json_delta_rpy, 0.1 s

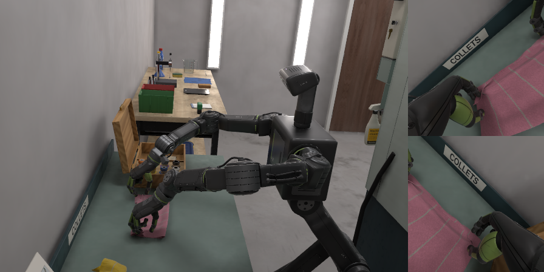R 626 -68 28, -4 3 -100, 97 23 -3, 28, tips 15 25 124, 23 68 125, 6 69 125, -10 40 66, -21 39 59. L 585 184 25, -3 1 -100, -100 -1 3, 28, tips 15 -25 124, 24 -68 126, 6 -69 125, -10 -41 66, -22 -39 59. Base. Camera 484 1286 792, -7 -93 -35, -100 5 7

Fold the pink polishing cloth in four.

{"right": {"position": {"x": 3.6, "y": -0.4, "z": -0.7}, "grip": 0.30}, "left": {"position": {"x": 3.6, "y": 0.7, "z": 0.9}, "grip": 0.30}}
